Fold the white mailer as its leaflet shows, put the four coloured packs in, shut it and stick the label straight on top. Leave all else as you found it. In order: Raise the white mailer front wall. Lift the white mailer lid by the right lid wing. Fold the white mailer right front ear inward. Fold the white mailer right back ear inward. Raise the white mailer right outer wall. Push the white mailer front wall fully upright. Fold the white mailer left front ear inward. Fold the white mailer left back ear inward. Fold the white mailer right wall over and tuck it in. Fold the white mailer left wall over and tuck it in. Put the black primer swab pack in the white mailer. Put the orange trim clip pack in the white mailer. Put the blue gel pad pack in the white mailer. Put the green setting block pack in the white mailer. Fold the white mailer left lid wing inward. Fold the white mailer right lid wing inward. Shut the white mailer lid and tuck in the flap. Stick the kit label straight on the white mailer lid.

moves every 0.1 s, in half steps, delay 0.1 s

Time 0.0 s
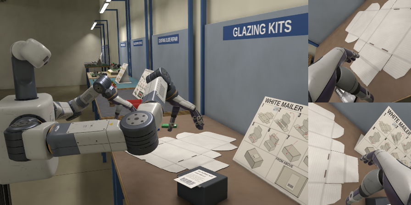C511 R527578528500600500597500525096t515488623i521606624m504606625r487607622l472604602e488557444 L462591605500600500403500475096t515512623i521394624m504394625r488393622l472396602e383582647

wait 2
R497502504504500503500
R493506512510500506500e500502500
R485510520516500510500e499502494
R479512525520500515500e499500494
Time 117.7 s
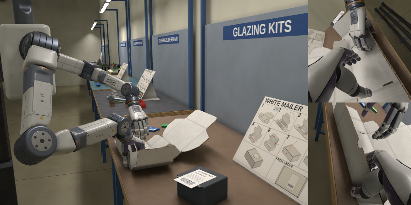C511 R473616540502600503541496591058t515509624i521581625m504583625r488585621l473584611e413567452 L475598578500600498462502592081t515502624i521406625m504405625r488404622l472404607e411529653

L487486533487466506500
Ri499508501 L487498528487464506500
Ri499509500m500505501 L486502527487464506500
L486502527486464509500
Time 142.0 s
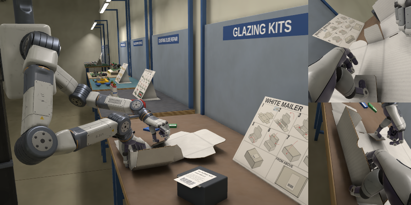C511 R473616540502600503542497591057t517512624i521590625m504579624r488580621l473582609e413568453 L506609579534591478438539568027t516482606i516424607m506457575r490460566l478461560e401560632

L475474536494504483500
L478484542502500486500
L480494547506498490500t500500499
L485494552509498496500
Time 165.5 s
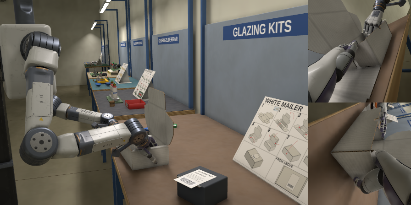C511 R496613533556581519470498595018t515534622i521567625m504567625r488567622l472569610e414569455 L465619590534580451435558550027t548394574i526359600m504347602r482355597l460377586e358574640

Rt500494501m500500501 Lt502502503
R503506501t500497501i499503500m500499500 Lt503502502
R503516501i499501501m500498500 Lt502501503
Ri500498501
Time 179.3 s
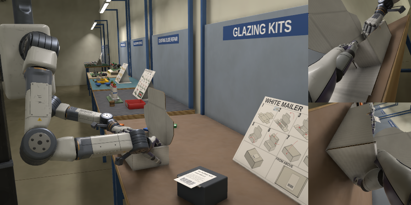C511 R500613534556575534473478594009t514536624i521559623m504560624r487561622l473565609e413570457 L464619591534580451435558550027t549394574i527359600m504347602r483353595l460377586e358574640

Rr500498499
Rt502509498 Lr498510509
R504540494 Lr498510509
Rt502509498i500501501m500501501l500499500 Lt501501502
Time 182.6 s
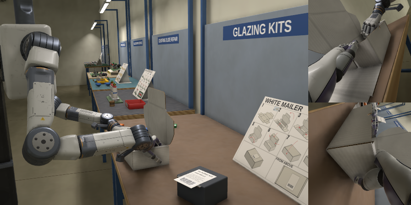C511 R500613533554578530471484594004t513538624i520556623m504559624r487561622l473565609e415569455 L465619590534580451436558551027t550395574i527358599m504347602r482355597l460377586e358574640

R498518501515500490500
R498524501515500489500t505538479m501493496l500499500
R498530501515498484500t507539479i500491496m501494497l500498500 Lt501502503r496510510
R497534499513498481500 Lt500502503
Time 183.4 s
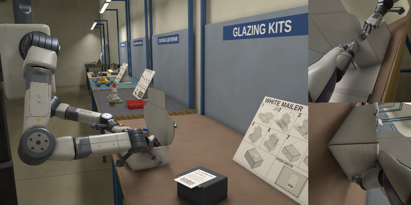C511 R501612534563570534468484593005t520537625i522555623m505558624r488561621l473564609e412570456 L464619591534580451436558550027t548394574i527358599m504347602r481355597l460377586e358574640

Lt502502503r498510510
Rl500498500 Lt503503502
Lt503503502i500498497r498510510
Lr498509509
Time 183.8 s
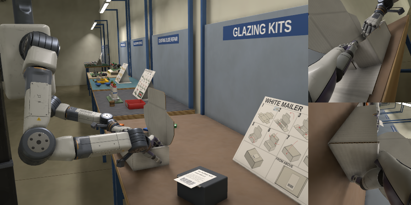C511 R501612534564569534466486593005t522537625i522555623m505558624r487560621l473563609e413570455 L464619591534580451436558550027t549394575i527358599m504347602r481356598l460377586e358574640

Rl500498500 Lt504503502
Lr498509509
R490546498522506514500
R490546498520506519500t499534483i499491496m500495498r501497499 Lt503502503
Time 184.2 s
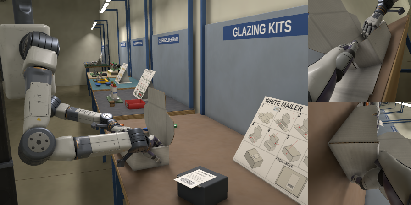C511 R501612534564569534466486593005t522537625i522555623m505558624r487560621l473562609e413570455 L465619591534580451436558550027t550395574i527359600m504347602r482355598l460377586e358574640

Rt499515495i499496499m500498499r500499500l500499500 Lt504502503
R493542499521506512500t502499500i500501500m500501500r500501500l500501500 Lt501502503
Rt503497500i501503500m500503500r500502500l501502500 Lr498509509
Rt504497499i501505500m500505500r500504500l500503500
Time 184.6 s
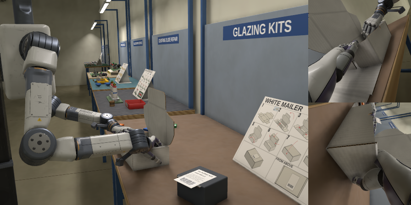C511 R501613534558573534471479593009t517534625i521556623m505559624r487562621l472565610e413570456 L465619590534580451436558550027t550394574i527359600m504347602r482355598l460377586e358574640

Rt502492499i500510502m500508501r500506500l500505499 Lt501502503
Rt498493499i499508502m500505501l500505499
Rt496494499i499504502r500502500l500502500 Lt502502502r497508509
Rt496499500i500501501m499501501 Lt501502502
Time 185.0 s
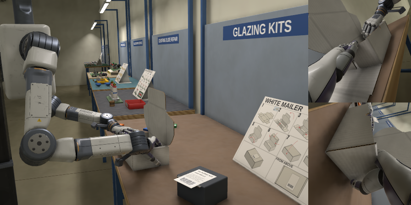C511 R500613534556574536473475593025t519526624i521565624m505566624r487568621l473570609e413571457 L465619590534580451436558550027t549395574i527359600m504347602r483356598l460377586e358574640

R501538497498494496500t497502500l500499500
R503540496495494503500i500501500 Lr497508508
R505540496496496502500 Lt504502502r497508509
Lt503502502r497508508
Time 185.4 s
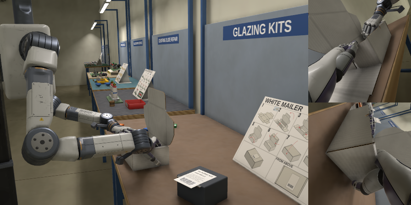C511 R499614534551579535472477593025t515527624i521566625m504567625r487567621l473569609e415570456 L465619590534580451436558550027t548395574i527359600m504347602r482354597l460377586e358574640

R507536497501498493500 Lt504502502
Lt502501502r498511511
Lt503502502r498511511
Lt501501501r498511511
R507534497 Lr497510509
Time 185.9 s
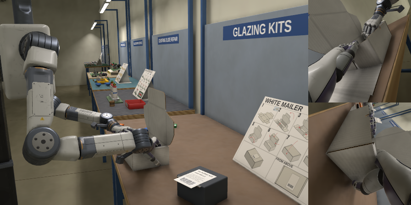C511 R499614534550579534472477593025t515527624i521566625m504567625r487567621l473569609e416569456 L465618591535580451436558550028t550395575i527359600m504347602r482354596l460377586e358574640

R508526498496498491500 Lt501500501r498511510
R506514499489498490500 Lt502501500r497510509
R507504501485498492500 Lt501500500r498511510
R506494504483498492500 Lt501501500r497509508
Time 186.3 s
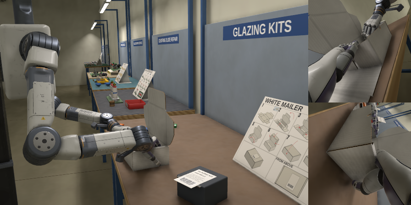C511 R499614533552580530471484594025t515527624i521566625m504567625r487567621l473569609e417569455 L465618590535580451436558551027t550395575i527359600m504347602r483354597l460377586e358574640

R506492504 Lt501500500r496510509
R504496503496500495500 Lr495508507
Lr495508507
Lr495506505
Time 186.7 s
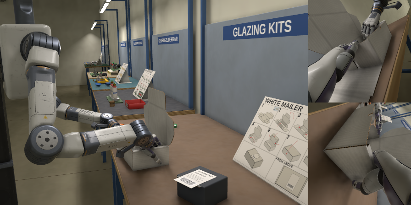C511 R500612534554581525470491595025t515527624i521567625m504567625r487567621l473569609e418568453 L465618590535580451437558551027t551395574i527359600m504347602r483354596l460377586e358574640

Lr495507506
Lr495505504
R504506500 Lr495506504
Lr495504502
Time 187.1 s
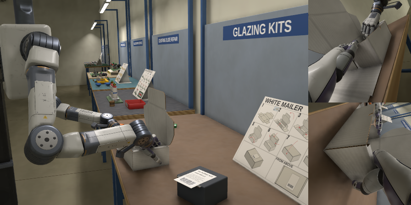C511 R500612534554580525470491595025t515527624i521567625m504567625r487567621l473569609e418568453 L465619590535580452436558551027t550394574i527359600m504347602r482353595l460377586e358574640

R504506500 Lr495504502
Ri499499500 Lt501502503r496504503
Lr498505505
Ri500498501m501499500 Lr499506507
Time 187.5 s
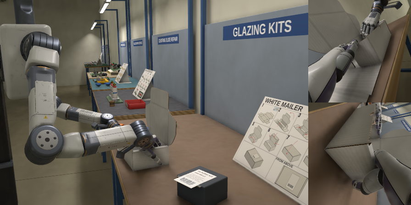C511 R500613533554580525470491595025t515527624i521567625m504567625r487567621l473569609e418568453 L465619590533581451435557550026t551394572i527359600m504347602r479353593l460377586e358574640

R503502501504500503500 Lt500503504
R504502498513498505500 Lr500506507
R505502496519498507500i500499499 Lt500503505r500506508
R505502496513498505500m499500500 Lr500506508
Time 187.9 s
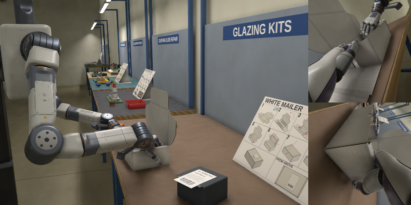C511 R500613533552580530469485594025t515527624i521566626m505567626r487567621l473569609e418568454 L465619590533581451435557550027t550394573i527359600m504347602r480354594l460377586e358574640

R504502498 Lt502503505r500506508
Lt500503505r500507508
Rt500505500r500495500l500495500 Lr499507508
Lr499507508
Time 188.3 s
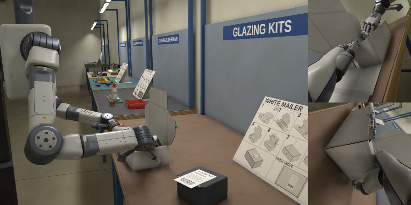C511 R500613533551579533469481593025t515527624i521566625m504567626r487567622l473569609e418568454 L465619590533581451435557550027t551395574i527359600m504347602r483354595l460377586e358574640

Rr501500500l500495500 Lr498507508
Rt500504500m500499500l500501500 Lr498505507
Rt500504500l500501500 Lr498506507
Rt500504500 Lr498508509
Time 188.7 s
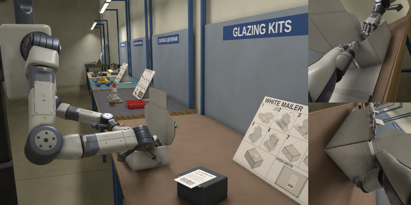C511 R500613533551579533469481593019t515533624i521566625m504567626r488567622l472566609e418568454 L465619590533581451435557550027t551395574i527359600m504347602r483353595l460377586e358574640

Rt500504500 Lr497508509
Rt501508497i500495499m500496499r500498499l500499500 Lt500502504r497508509
Rt502522491i500487496m501492497r500497499l500498500 Lr497509509
Rt504534482i499481493m501489495r500495499l500497500 Lr497509509
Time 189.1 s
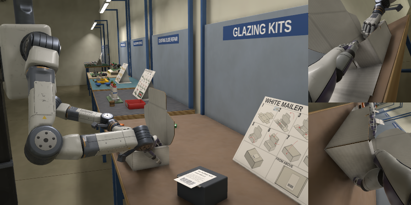C511 R500613533551579533469481593014t515536624i521564625m504565626r488566621l472567609e418568454 L465619590534580451435558550027t550395575i527358600m504347602r483353596l460377586e358574640

Rt504533482r500496499l500496499 Lr497509509
Rt505532482i499490496m500493497r500497499l500495499 Lr496508509
Rt505532483m500494498r500497499
hold
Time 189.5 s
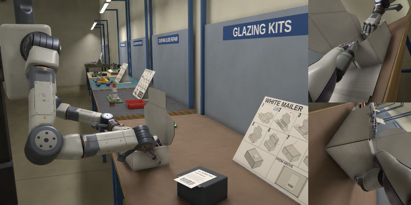C511 R500613533551580532470482594005t515539623i520557623m504560623r488563621l472566609e418568454 L465619590534580451436558550027t551395575i527358600m504347602r483354596l460377586e358574640

Lr496508509
hold
Lt501502503r496508509
Lr496509510
Lr496510510
R502504504507500501500t505530484i500491497 Lt500502503
R501510502517500503500t504527486i500493498m500495498
R503518501525500506500t504526487i500494498r500498500 Lt500502502r496510509
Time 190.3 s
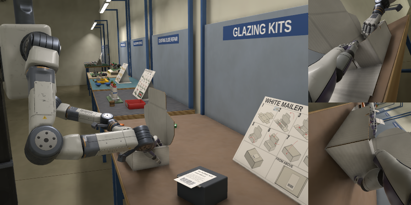C511 R500613533551579534470480593005t515539623i520557623m504560624r488563621l472566609e418568454 L465619590534580451436558550027t550395575i527358599m504347602r482355597l460377586e358574640

R502524499527500505500t504526488i500496499m500496499 Lt502502502
R502530499524500504500t505526489i500497499 Lr497510509
R504534498524500504500t505526488i500493497l500496499 Lt502502502
R504538498523498502500
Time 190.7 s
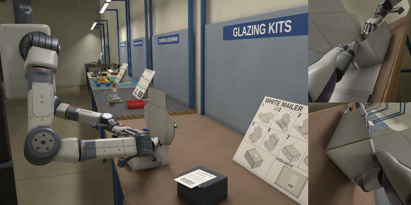C511 R500613533548576544472465590006t512537623i520556623m504560624r488564621l472570610e416570457 L465619591534580451436558550027t550395574i527358599m504347602r481356598l460377586e358574640

R505538497t506526489i500495498l500496500 Lt501502502r498508508
Rm500497498l500496500
Rl500496500 Lr499508509
Rl500497500 Lr499508509
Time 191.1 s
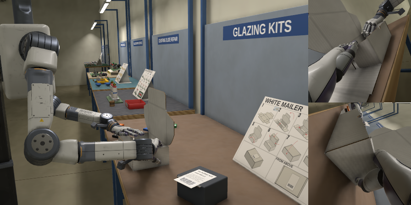C511 R500613533546575547474461588006t511537623i521555623m504560624r488565622l473573610e415571458 L464619590534580451436558550027t549395574i527358599m504347602r481356598l460377586e358574640

Rl499498500 Lt503502503
Lt502501503r499510510
Rt507525490l500498500 L504514503t502502502
L500490513501498511500t501502502r499510510
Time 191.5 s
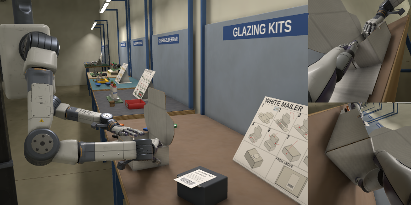C511 R500613533546575548474460588006t511537623i521555623m504560624r488565622l473574609e415571458 L464619591534580451436558550027t550394575i527358599m504347602r482355597l460377586e358574640

L500468522501492515500t502502502
Rl499499500 L505462524498482519500t503500500r501506507
L509472518495474522500t503499498r501505505
L511478515493470523500t503500498r501503503
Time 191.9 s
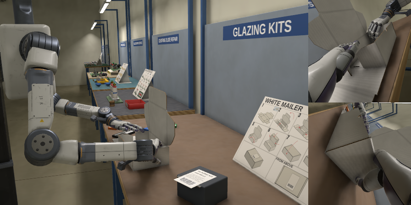C511 R500614533546575548474459588005t512538623i521556623m504561624r488566622l473575609e415571458 L463612595531583454426552544029t553396576i527358599m504347602r482362605l460377586e356570647

R504536503 L512480512493470523500r500501500e504470536
L513482509495472522500t502500499r500498498
L513482509494470520500r499496496
L511482510494470520500
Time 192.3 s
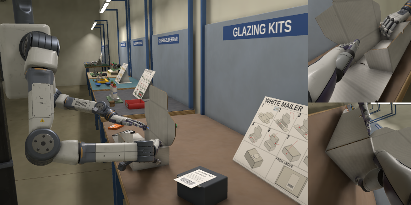C511 R500614532545574549474458587005t512539623i521556623m504561624r488566622l472575609e415571459 L464608597527586457412540525029t556396574i527358599m504347602r483364607l460377586e356565653

L513484514495470522500m500499500r499496496
L515484513495468522500t501500500r499496496
L512484512495468522500i500498497r499493493
L512484512495470522500
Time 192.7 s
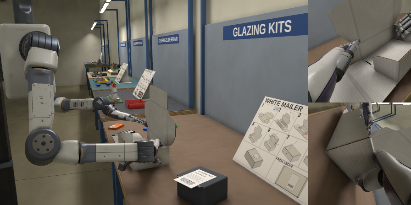C511 R500614532545574550473458587005t512539623i521556623m504561624r488566622l472574609e415571459 L466603599523588459404526502029t557396574i527358599m505346602r482359602l460377586e353571645

L512484512495472522500i500500499
L512484512495470522500t499500500i500501500
L512484512495470522500r501500500
L512484512497470521500i501496495
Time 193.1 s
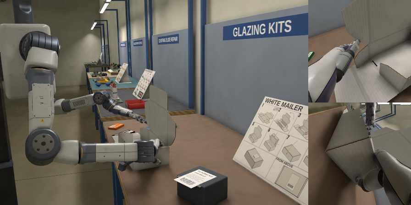C511 R500614532545574550473458587005t512539623i521556623m504561624r488566622l472574609e415571459 L466599602518590460403511480028t556396574i526361602m505346602r482355598l460377586e355575637

L514486511498474519500
L510492506498486510500
Li500497496
L505504502501500502500
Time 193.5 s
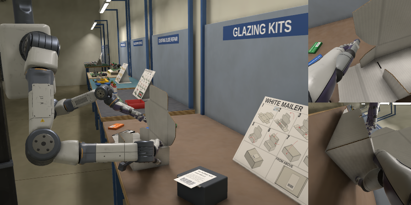C511 R500614532545574550473458587005t512539623i521556623m504561624r488566622l472574609e415571459 L467596603515590460406501465029t556396574i527359600m505346602r483355598l460377586e360577632

hold
hold
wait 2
L509504500
hold
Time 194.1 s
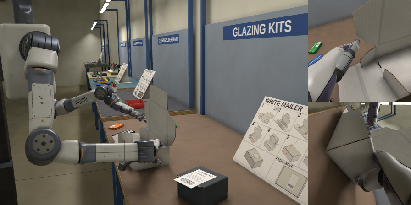C511 R500614532545574550473458587005t512539623i521556623m504561624r488566622l472574609e416571459 L467596603515591461406500465028t556396574i526359601m505346602r483355598l460377586e360577632

hold
L507504501
hold
Rt506524489l500498500
R501528506496500491500t507532483i499489495m501493497r500494498
R502520508488498488500t508532483
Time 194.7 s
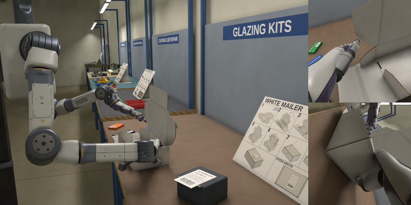C511 R500614532545574550473458587005t512539623i521556623m504561624r488566622l472574609e416571459 L468596603515591461406500466028t556396574i526359601m505346602r483355598l460377586e360577632

R502510508480498485500t508532483l500498500
R502500508480498485500t507529485r501495498
R503498505486498489500t503513495i500495498m500497499r500498499l500499500
Rt499498500i500499500m499500500r500501500l500502500
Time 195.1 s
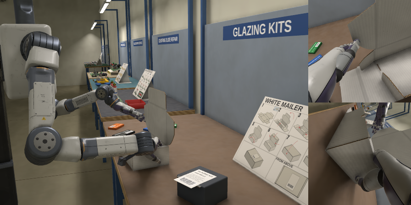C511 R500613533548579539470472591004t513540622i520558623m505561624r487565622l472573609e417569455 L468597603515591461406500465028t556396574i526359601m505346602r483355598l460377586e360577632

Rt498497500i500500499m500502500r500503501l500503500
Rl500499500
Rr500501500l500495500
Ri500499500m500499500r500498500l500492500
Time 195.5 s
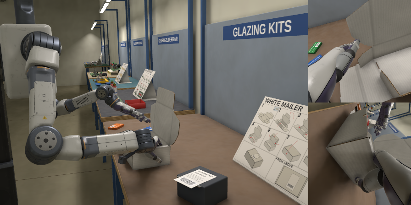C511 R500613533549578538469475592009t512537623i520560623m504563624r487567622l472574609e417568455 L468596603515591461406500466028t556396574i526359601m505346602r483355598l460377586e360577632

Rm500498500
R500504500i500498500
Rl500498500
Rl500498500
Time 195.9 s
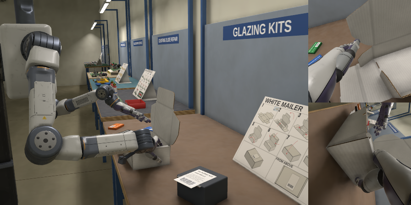C511 R500613533550578538469475592009t512537623i520559624m504562624r487565622l472568609e417568455 L468597603515591461406500466028t556396574i526359601m505346602r483355598l460377586e360577632

hold
Rl500497500
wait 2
R501504502491502495500l501498499
R503504505484504494500t501501500l501498499
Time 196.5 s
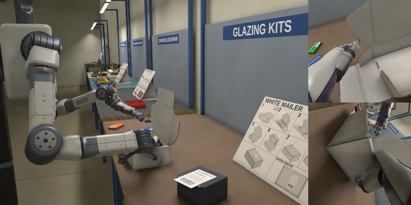C511 R500613533550578537469475592009t511536623i520559623m504561624r487565622l472567610e417568455 L468597603515591461406500466028t556396574i526359601m505346602r483355598l460377586e360577632

R501504506482506495500
R501504506482506495500i500498499
R503504505488504497500t500501500i500498499
Rl500501500
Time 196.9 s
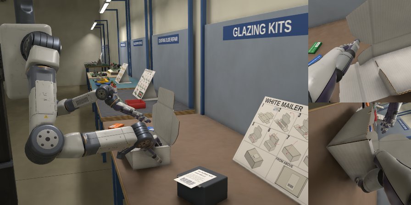C511 R501613534553581526472488595009t512536623i520558623m504561624r487565622l473565609e418567453 L468597603515591461406500466028t556396574i526359601m505346602r483355598l460377586e360577632

hold
R500502500t503496501i501507502m500497501r500494500l500496500
hold
Ri501506502m500499501r500494499
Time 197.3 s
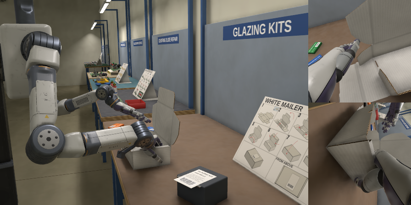C511 R501613534554581525472489595012t513535623i520562624m504561625r487562622l473563609e419567453 L468597603515591461406500466028t556396574i526359601m505346602r483355598l460377586e360577632

Rt502513496i500495499m500499498
Rt504528489i499487496m500495497r500496499
Rt505537482i499481493m500492496r501495498
Rt505531484i500487495r501494498l500499500
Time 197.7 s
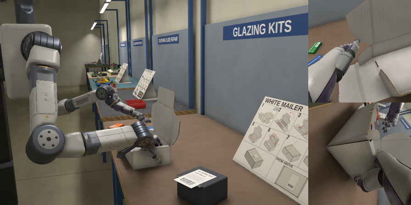C511 R501613534554581525472489595005t515539622i520558623m504559624r487560622l473562609e419567453 L468597603514591461406500466029t556396574i526359600m505346602r483355598l460377586e360577632

R500500500t504530484i500486495m500491496r501494498
Rt504530484
Rl500499500
Ri499486494
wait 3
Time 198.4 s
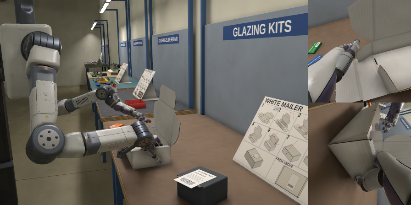C511 R501613534554581525472489595004t515540623i521558624m504559624r488559622l473560609e419567453 L468597603514591461406500466029t556396574i526359600m505346602r483355598l460377586e360577632

hold
R497500499
R496498500
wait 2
R500500500
Rt503529485i499487495l500499500
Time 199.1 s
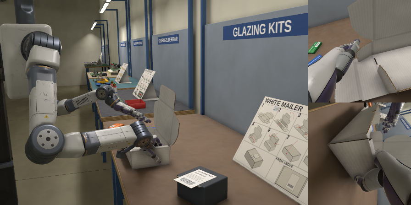C511 R500613534554581524472490595004t515540623i521558624m504558624r488559622l473560609e418567453 L468597603514591461406500466029t556396574i526359600m505346602r483355598l460377586e360577632

R500506500502500499500t503526487i499489495m501493497
R500514500503500496500t502524489i499490496r500496498
R499520498505502496500t502523489i499491496 Li500501500
R499526498508502498500t502522490m500494498r500496499
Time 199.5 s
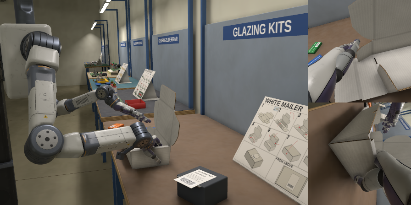C511 R501613534555579525472489595004t515539623i521558624m505558624r488559621l473560609e418567453 L468597603515591461406500466029t556396574i526359600m505346602r483355598l460377586e360577632

R499532498516500501500t502521491i499492497r500497499
R499536498522498505500m500495498 Li501495494
R500536500517498503500t503521491i500493498l500499500
hold
